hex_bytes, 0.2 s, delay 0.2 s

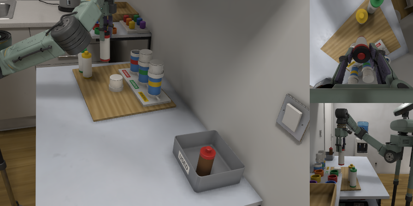R -185 411 1183, -1 100 0, 28 1 96, 42. Base. Camera 652, 4 53 85, 100 -8 0

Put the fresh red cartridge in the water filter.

64897E7977FF7F665EBAF800800800
